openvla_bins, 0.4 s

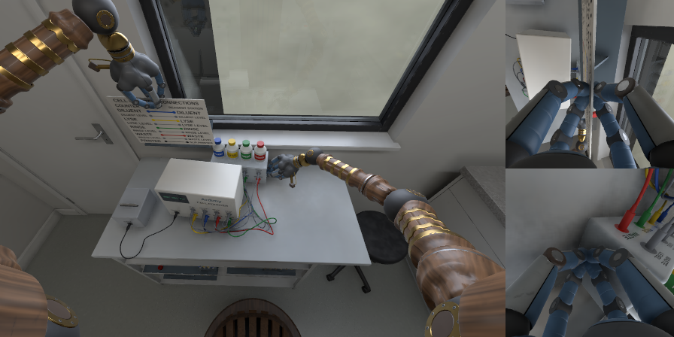R 94 17 1121, -67 26 69, -54 -82 -21, 0, tips 0 -15 181, 9 -5 178, -2 5 177, -15 -3 181. L -340 -229 704, 1 40 91, -69 -66 30, 2, tips 0 12 177, 10 0 178, 0 -10 178, -10 1 178. Base. Head 0 50. Camera 1756, 0 -64 -77

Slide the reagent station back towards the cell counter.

126 128 128 128 128 128 28 128 128 128 129 133 128 132 134 129 128 128 128 128 128 128 128 128 128 0 128 128 128 128 128 128 128 128 128 128 128 128 128 128 128 128 128
